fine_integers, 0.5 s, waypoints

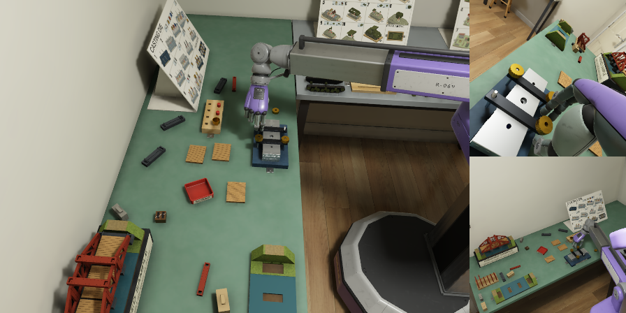R 724 -143 80, 1 -1 -100, 5 100 -1, 30, tips 14 25 121, 24 70 123, 6 70 123, -8 31 78, -18 32 70. Base. Camera 758 807 975, 3 -66 -75, -100 -7 2
72373,-14314,7951,771,31269,-122,3042,1443,2477,12148,2356,7015,12270,646,7023,12258,-836,3130,7843,-1800,3214,7035,0,0,0

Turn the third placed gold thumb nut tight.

72455,-14096,8001,-11465,29189,3,3022,1447,2487,12149,2357,6950,12284,646,6953,12276,-837,3120,7793,-1771,3273,7028,-13,-3,-1
